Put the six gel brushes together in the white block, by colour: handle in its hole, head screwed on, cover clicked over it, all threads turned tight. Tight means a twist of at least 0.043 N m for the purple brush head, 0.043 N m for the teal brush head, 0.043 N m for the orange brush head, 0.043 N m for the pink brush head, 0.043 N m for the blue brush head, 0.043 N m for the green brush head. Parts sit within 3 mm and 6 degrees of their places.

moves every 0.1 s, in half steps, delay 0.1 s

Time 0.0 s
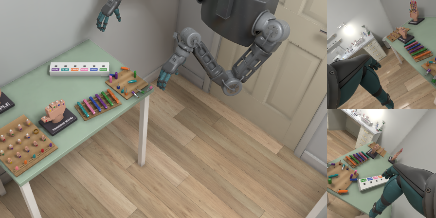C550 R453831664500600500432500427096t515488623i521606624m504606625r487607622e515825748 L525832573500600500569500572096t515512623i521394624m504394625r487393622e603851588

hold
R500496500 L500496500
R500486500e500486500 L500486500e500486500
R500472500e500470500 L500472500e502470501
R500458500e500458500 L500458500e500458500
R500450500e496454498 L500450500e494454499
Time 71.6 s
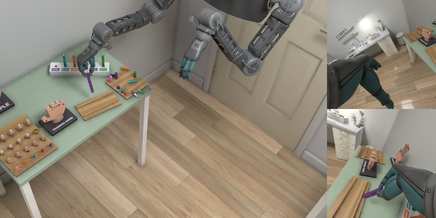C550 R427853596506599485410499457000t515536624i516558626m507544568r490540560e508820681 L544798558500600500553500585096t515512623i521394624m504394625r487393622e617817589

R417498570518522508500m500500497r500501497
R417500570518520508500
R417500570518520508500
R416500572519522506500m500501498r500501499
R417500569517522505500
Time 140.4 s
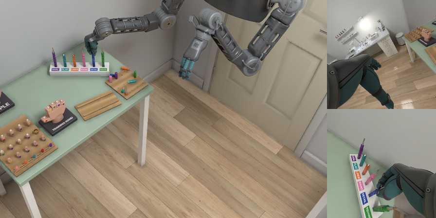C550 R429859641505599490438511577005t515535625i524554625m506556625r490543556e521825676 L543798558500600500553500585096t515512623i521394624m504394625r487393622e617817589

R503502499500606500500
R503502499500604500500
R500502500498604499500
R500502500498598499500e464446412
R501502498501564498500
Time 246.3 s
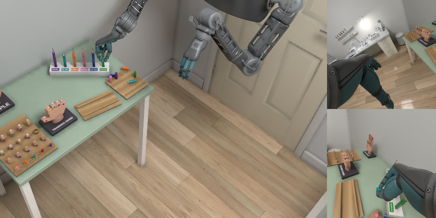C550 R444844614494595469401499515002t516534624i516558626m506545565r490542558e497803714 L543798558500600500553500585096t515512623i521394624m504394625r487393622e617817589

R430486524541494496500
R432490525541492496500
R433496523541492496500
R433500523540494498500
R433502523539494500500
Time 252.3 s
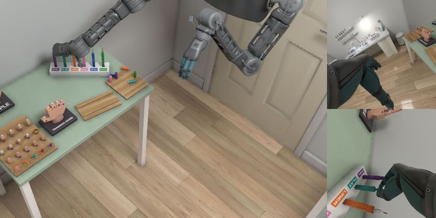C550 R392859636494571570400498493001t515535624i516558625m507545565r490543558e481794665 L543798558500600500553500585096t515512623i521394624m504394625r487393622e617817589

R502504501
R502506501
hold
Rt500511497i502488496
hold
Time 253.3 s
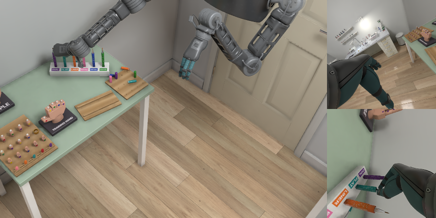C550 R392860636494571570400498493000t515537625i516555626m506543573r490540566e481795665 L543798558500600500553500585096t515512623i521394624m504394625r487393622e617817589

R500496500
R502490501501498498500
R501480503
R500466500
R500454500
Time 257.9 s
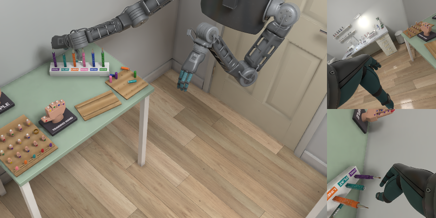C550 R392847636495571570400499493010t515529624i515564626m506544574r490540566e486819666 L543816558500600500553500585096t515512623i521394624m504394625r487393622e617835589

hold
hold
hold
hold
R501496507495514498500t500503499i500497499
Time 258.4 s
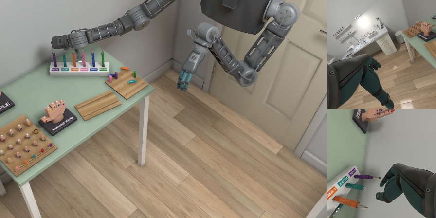C550 R392847636495571570400499493010t515529624i515564626m506544574r490540566e487820664 L543816558500600500553500585096t515512623i521394624m504394625r487393622e617835589

R503494514488528497500t501508498i501492498m500500498r500500498
R502492516485536495500t500503499i500497499m500499500r500500499
R504494517485536495500t501506499i501495499m500500499r500500498
R505496518485536495500t501508498i501493498m500500497r500500497
R505498519484536497500t501509497i502491497m500500497
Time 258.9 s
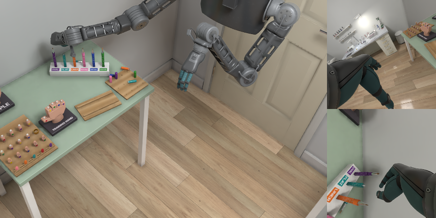C550 R394846639512577562401503516003t515534623i516559624m506543573r490540565e485816659 L543816558500600500553500585096t515512623i521394624m504394625r487393622e617835589

R505498519484536497500t499495502i499505502m500500502r500500502
R504500521484534497500m500500502
R506500522483534499500m500500502
R506502522485536500500m500500501
R506504520485536500500
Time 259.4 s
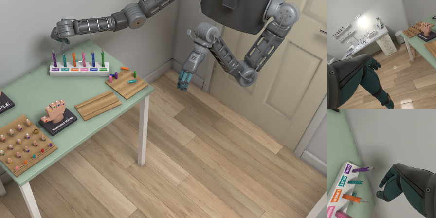C550 R396846644531585543411510545005t515532624i516561626m506544573r490540566e482811656 L543816558500600500553500585096t515512623i521394624m504394625r487393622e617835589

R506504520484536502500i500501500
R507506523483534504500
R509508524483534504500
R509510524483534504500
R507512523485536504500
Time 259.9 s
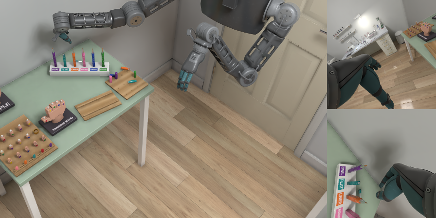C550 R398848648540590518429517568006t515531625i516562626m506543574r490540566e481809657 L543816558500600500553500585096t515512623i521394624m504394625r487393622e617835589

R507516523484536506500
R510518522484534506500
R512522523483534508500
R512524523485534509500
R512530523487536510500
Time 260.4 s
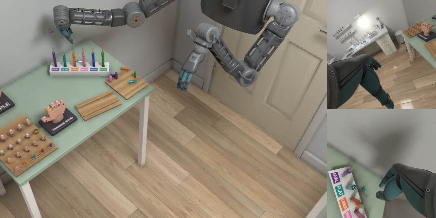C550 R400852653536593492452526584006t515531625i516562626m506543574r490540566e482812660 L543816558500600500553500585096t515512623i521394624m504394625r487393622e617835589

R511534520487534510500
R511542520486534511500
R513552521486534511500
R513568521488532512500
R512576518491530511500
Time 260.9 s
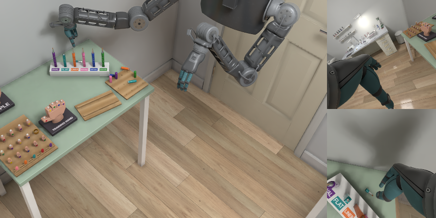C550 R402862658522593471477534591006t515531625i516562626m506543574r490540566e488820663 L543816558500600500553500585096t515512623i521394624m504394625r487393622e617835589

R509570510494522508500
R504552506496512505500
R501528503498504504500
hold
hold
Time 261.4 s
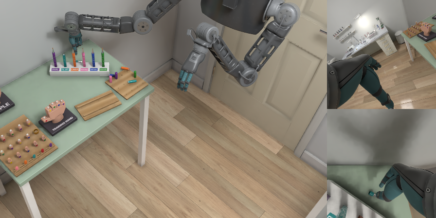C550 R404877660511592463491538592006t515531625i516562626m506543574r490540566e493825664 L543816558500600500553500585096t515512623i521394624m504394625r487393622e617835589

hold
hold
hold
R502514490499498508500
R503528479496494518500
R507538475496492520500
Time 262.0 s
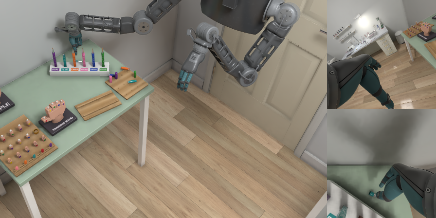C550 R403878660508593463489538592006t515531625i516562626m506543574r490540566e494826663 L543816558500600500553500585096t515512623i521394624m504394625r487393622e617835589

R504534480496494518500
R499528488
R497522497500498504500
R500518500
R502514501
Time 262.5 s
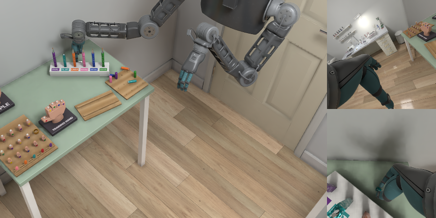C550 R403886656499592461480538590006t515531625i516562626m506543574r490540566e501831663 L543816558500600500553500585096t515512623i521394624m504394625r487393622e617835589

hold
hold
hold
Rt500506500i500495500
hold
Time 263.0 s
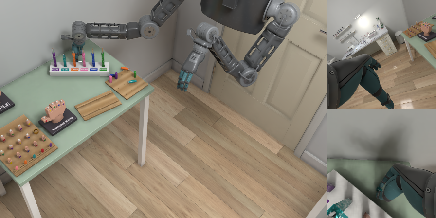C550 R404888656499592461480538590006t515531625i516562626m506543574r490540566e501832663 L543816558500600500553500585096t515512623i521394624m504394625r487393622e617835589

Rt500506500i500494500
Rt500503500
Rt501504499i501496499m500500499r500500499
Rm500500498r500500498
R499500502t500504498m500500497
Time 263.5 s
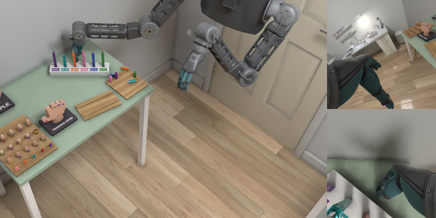C550 R404887656499592461480538590000t515536625i516557626m506543574r490540565e501832663 L543816558500600500553500585096t515512623i521394624m504394625r487393622e617835589

R499500508r500501498
R497500516
R497500521
R498500519i500498499m500500499r500500499
R498502514i500499499
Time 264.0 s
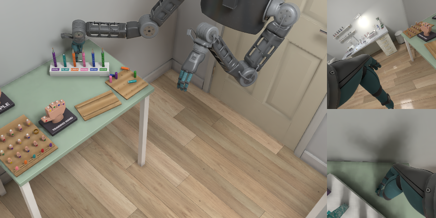C550 R403887659499592461480538590000t515538624i517555625m506543571r490541563e501832664 L543816558500600500553500585096t515512623i521394624m504394625r487393622e617835589

R500504511t500502500
hold
hold
R503504499
hold
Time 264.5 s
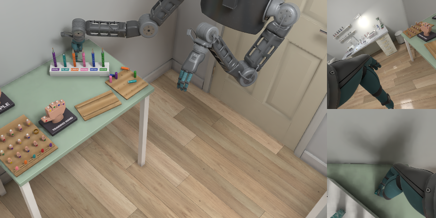C550 R403887661499592461480538590000t515538624i517554624m506544570r490541562e500832665 L543816558500600500553500585096t515512623i521394624m504394625r487393622e617835589

Rt500502499
R503504499500502500500t500498500i499504501m500500501r500500501
Rt500494500i499508501m500500502r500499503
R503502499t500492500i499510501m500500503r500499504
R501496498500498500500t500492500
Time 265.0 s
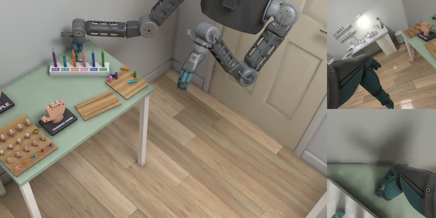C550 R403887661498592461481538591002t515534624i516559625m506544572r490540564e500832665 L543816558500600500553500585096t515512623i521394624m504394625r487393622e617835589

R501482498501494498500t499494500m500500502
R499472497501488498500t500497500i499502500
R496472498503476497500t500500501
R498480499507466494500t500501500
R498488499508462492500
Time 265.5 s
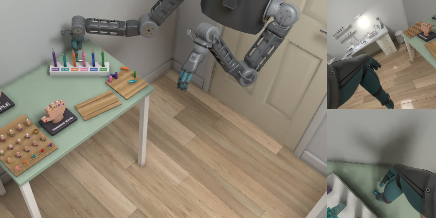C550 R403882660505593463470537588011t515528625i515564625m506544574r490540566e500832666 L543816558500600500553500585096t515512623i521394624m504394625r487393622e617835589

R499490497507462494500
R499492497508462497500
R501494498508460497500
R499494497509460495500
R499494497508462497500
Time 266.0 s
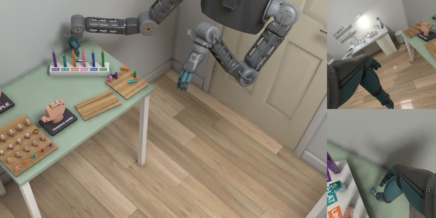C550 R403880660520595475443532575010t515529624i515564625m506544574r490540566e499831670 L544816558500600500553500585096t515512623i521394624m504394625r487393622e617835589

R499496497508462497500
R502498496510462498500
R502496496509462500500
R502496496509462500500
R501496498509462500500
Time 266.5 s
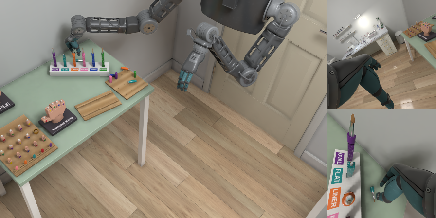C550 R404879660527596491421528554010t515529624i515564625m506544574r490540566e499832673 L543816558500600500553500585096t515512623i521394624m504394625r487393622e617835589

R502498496508462501500
R502498496508462501500
R504498495508460501500
R503498497508460501500
R503498497507462503500
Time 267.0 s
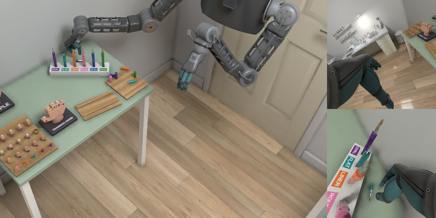C550 R404878660526596509406524525010t515529624i515564625m506544574r490540566e501833678 L543816558500600500553500585096t515512623i521394624m504394625r487393622e617835589

R503498497507462503500
R503498497507466505500
hold
R500500500502494501500
hold
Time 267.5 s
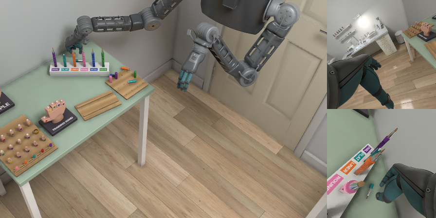C550 R405878660520596520402520502010t515529624i515564625m506544574r490540566e503835684 L544816558500600500553500585096t515512623i521394624m504394625r487393622e617835589

hold
R503500499502486501500
R505500498505470504500
R505500498508462506500
R504500500506460507500
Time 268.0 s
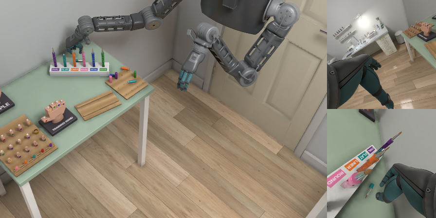C550 R405878660515596525402518488010t515529624i515564625m506544574r490540566e504835686 L543816558500600500553500585096t515512623i521394624m504394625r487393622e617835589

R503498497506460507500
R504500500506462507500
R505500498506462507500
R504500500504462506500
R506500501503462508500
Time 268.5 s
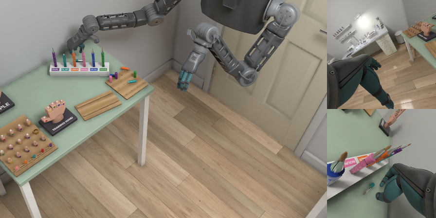C550 R406878659498594533411514456010t515529624i515564625m506544574r490540566e507835695 L543816558500600500553500585096t515512623i521394624m504394625r487393622e617835589

R506500501503462508500
R506500501503462508500
R504500500503460508500
R504500502500460509500
R505502502500462509500
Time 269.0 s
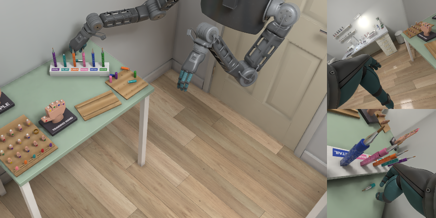C550 R406878659479592532431510428010t515529624i515564625m506544574r490540566e510834705 L543816558500600500553500585096t515512623i521394624m504394625r487393622e617835589

R505500502500462509500
R504500502500462509500
R504502502499462508500
R505502504499462508500
R505502504499462508500
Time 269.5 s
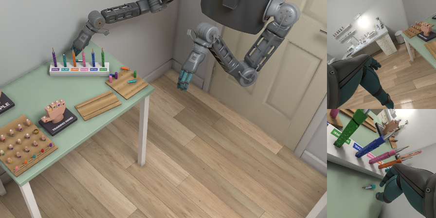C550 R407878659463590524456505411010t515529624i515564625m506544574r490540566e511829715 L543816558500600500553500585096t515512623i521394624m504394625r487393622e617835589

R503502503499462508500
R503502503499462508500
R503502503497460507500
R503502503497460507500
R503502503497462507500
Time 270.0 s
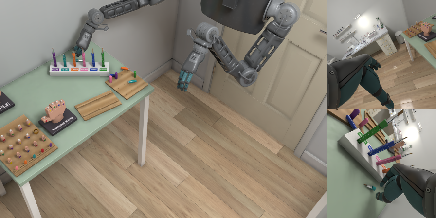C550 R407878659451587505492502400010t515529624i515564625m506544574r490540566e509823722 L543816558500600500553500585096t515512623i521394624m504394625r487393622e617835589

R503504503497462507500
R503506503495466507500
R502502501496478505500
hold
hold
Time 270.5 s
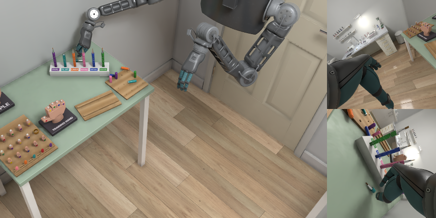C550 R408879659446584489518499402010t515529624i515564625m506544574r490540566e507822722 L543816558500600500553500585096t515512623i521394624m504394625r487393622e617835589

hold
R493516495499496506500
R488532488498490514500
R487538485496490518500
R490534489497492516500
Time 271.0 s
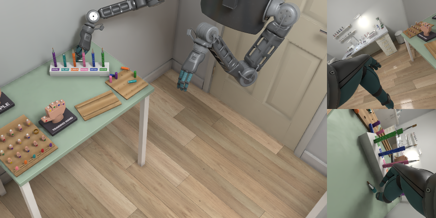C550 R406882658442580486523499403010t515529624i515564625m506544574r490540566e507824720 L543816558500600500553500585096t515512623i521394624m504394625r487393622e617835589

R493530495498496510500
R496524498
R500518500
R500512500
hold
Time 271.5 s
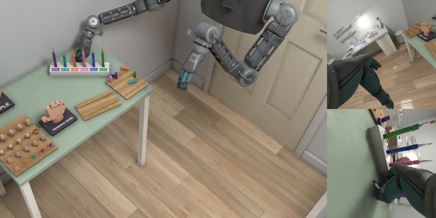C550 R404889657437576483525499403010t515529624i515564625m506544574r490540566e508828715 L543816558500600500553500585096t515512623i521394624m504394625r487393622e617835589

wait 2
Rt501504500i501496500
hold
Ri501495500
Rt500504500i500494500
Ri500494500
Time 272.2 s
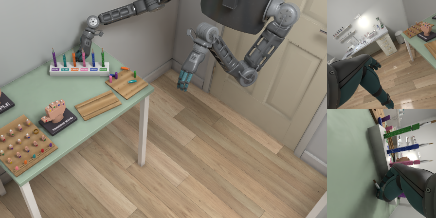C550 R404889656437576483525499403006t515532624i516562626m506544574r490540566e508828714 L543816558500600500553500585096t515512623i521394624m504394625r487393622e617835589

Rt500503500i501493499
Rt500501500i501495499
Rt501507498i502490497m500500498r500500498
Rt502514495i503485494m500500497r500500497
Rt502516494i503483493m500500497
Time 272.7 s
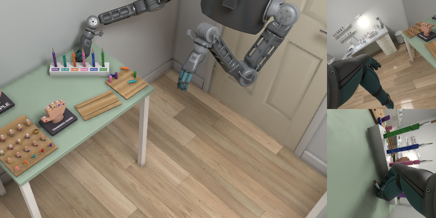C550 R404889656437576483525499403003t515534624i516559626m506544574r490540566e508828714 L543816558500600500553500585096t515512623i521394624m504394625r487393622e617835589

R501496503t502516495i503483494m500500497r500500497
R501482503m500500497r500500497
R500462500t501513496i502486495m500500497
R498446499t501508498i501491497m500500497r500500497
R498446499t501507498i500492498m500500497
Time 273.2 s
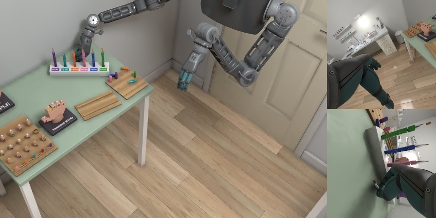C550 R405885657437576483525499403001t515535624i517558626m506544569r490540561e508827716 L544816558500600500553500585096t515512623i521394624m504394625r487393622e617835589

R499456502m500500497r500501497
R500470500m500500497
Rr500501499
R500496500r500502499
hold
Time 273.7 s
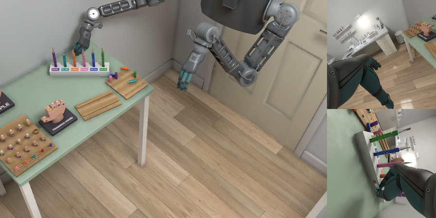C550 R404875657437576483525499403002t515534624i516558626m506544565r490541558e508824720 L543816558500600500553500585096t515512623i521394624m504394625r487393622e617835589

hold
R497478497501510492500
R495454491502520486500
R490446489504526480500i501492497
R490454489503530477500t501507498i501493497r500500501
R490464487502532475500m500500501
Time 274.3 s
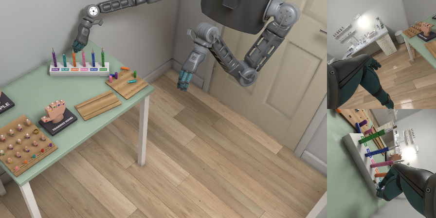C550 R404869656443582491514499401002t515534624i516558626m506544565r490543557e505820723 L543816558500600500553500585096t515512623i521394624m504394625r487393622e617835589

R492470488500534476500r500499501
R491474490498532475500
R490478489496532474500
R490480489495532476500
R490482489493534475500
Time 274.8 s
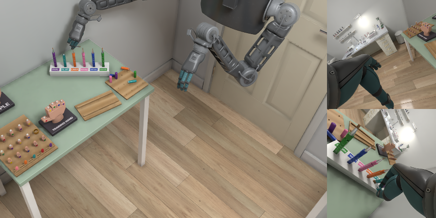C550 R402861653462593505485499401002t515534624i516558626m506544566r490542558e498815721 L543816558500600500553500585096t515512623i521394624m504394625r487393622e617835589

R491486490493532477500
R491488492491532476500
R491488492490532478500
R491488492490532478500
R491490492487532479500
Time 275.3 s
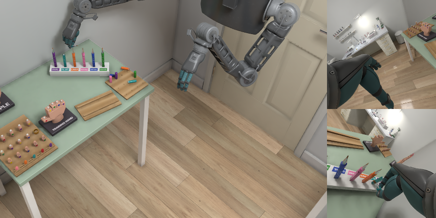C550 R401857651485599506457498410002t515534624i516558626m506544566r490542558e493814717 L543816558500600500553500585096t515512623i521394624m504394625r487393622e617835589

R490490493487532481500
R490492493485532480500
R492494494485532480500
R492496492484532482500
R492496494483532484500
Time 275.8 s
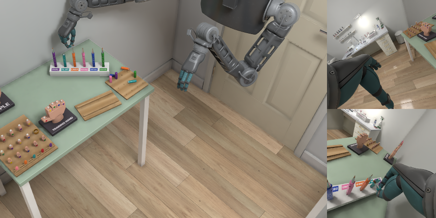C550 R399855649504600495433499426002t515534624i516558626m506544566r490542558e491814713 L543816558500600500553500585096t515512623i521394624m504394625r487393622e617835589

R492496494480532485500
R493496495480532487500
R493498495480532487500
R493500495479532489500i501494498
R493500495478532490500
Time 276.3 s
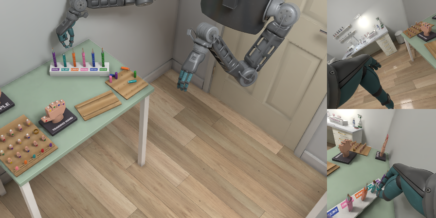C550 R397854646513596475414499448002t515534624i516558626m506544566r490542558e492818710 L543816558500600500553500585096t515512623i521394624m504394625r487393622e617835589

R496500494478532490500
R496500494477532492500
R496500494476532494500
R496502494476532494500
R496502494476532496500
